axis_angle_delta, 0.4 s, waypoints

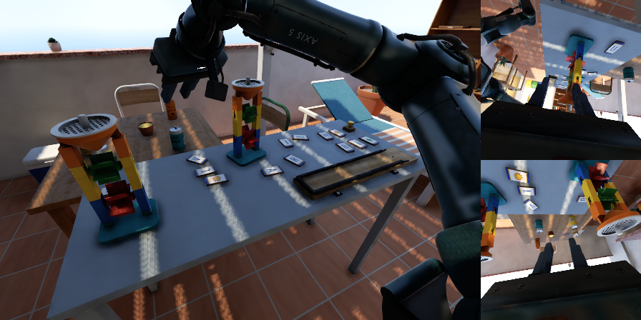R 537 -76 326, 65 28 -71, -39 92 1, 32. L 481 279 260, 1 -73 -68, 100 2 0, 44. Base. Head -23 34. Camera 111 -35 442, 76 -32 -56, -39 -92 0

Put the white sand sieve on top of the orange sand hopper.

right position: 0.1 -0.8 -0.2; rotation: -0.87 0.40 -0.28 0.2
left position: 0.0 0.0 0.0; rotation: 0.98 -0.10 -0.16 0.1
base: 0.0 0.0 0.0
